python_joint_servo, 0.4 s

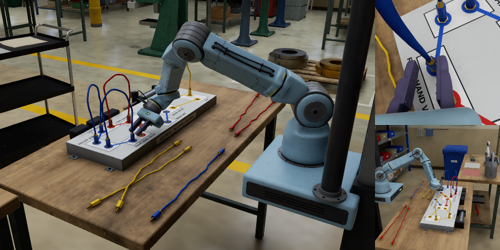R joints -25 60 -38 101 -44 -100 -116, 627 156 82, 22 83 -51, 97 -25 1, 26. Torso joints 569. Base. Camera -180 1164 685, 46 -79 -42, -86 -50 1
arm.servo_j([-0.435, 1.054, -0.663, 1.762, -0.775, -1.753, -2.017])
arm.gripper.move(0.026)
torso.move(0.569)
base.move(0.000, 0.000, 0.000)

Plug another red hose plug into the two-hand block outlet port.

arm.servo_j([-0.461, 0.943, -0.732, 1.952, -0.713, -1.655, -2.034])
